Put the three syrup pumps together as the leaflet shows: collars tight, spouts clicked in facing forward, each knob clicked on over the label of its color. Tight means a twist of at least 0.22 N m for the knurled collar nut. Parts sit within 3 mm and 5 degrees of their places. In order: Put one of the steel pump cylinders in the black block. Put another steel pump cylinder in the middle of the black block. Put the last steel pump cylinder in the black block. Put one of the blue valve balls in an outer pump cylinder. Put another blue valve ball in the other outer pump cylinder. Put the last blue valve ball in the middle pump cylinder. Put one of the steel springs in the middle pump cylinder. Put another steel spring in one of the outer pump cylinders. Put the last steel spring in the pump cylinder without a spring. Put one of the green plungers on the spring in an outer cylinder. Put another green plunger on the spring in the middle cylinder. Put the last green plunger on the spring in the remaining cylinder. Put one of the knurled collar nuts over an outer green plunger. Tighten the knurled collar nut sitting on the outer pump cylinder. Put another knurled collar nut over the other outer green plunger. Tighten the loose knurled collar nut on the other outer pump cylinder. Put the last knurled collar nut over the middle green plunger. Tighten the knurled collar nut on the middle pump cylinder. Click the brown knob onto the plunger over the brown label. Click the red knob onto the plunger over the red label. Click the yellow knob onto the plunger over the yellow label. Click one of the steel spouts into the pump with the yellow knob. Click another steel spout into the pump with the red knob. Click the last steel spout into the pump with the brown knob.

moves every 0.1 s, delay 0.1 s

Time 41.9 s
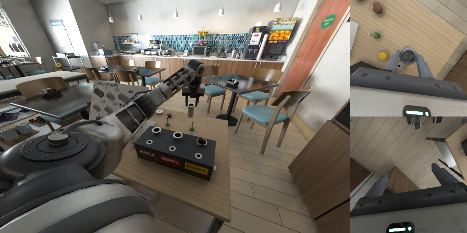C532 R594511228500600500433500574110e579479161 L524575400502596527600500491042e469551345 E548532

L506487445e482489502
L506489444e486486502
L506490444e490484502
L507491445e495482502
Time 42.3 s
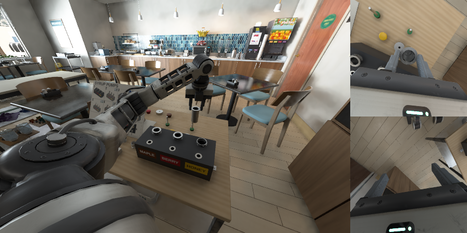C532 R594511228500600500433500574110e579479161 L526569376502596527600500491042e461547346 E548532

L507494446e500481502
L506497450e501480502
L505499458e505482501
L504502470e504486501
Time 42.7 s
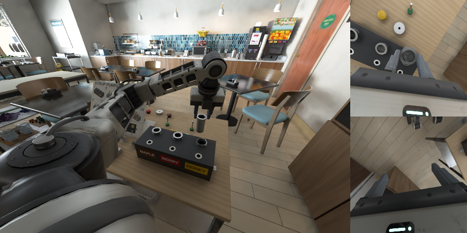C532 R594511228500600500433500574110e579479161 L529566354502596527600501491042e460539347 E548532

L503506483e502492500
L501507492e499497501
hold
hold
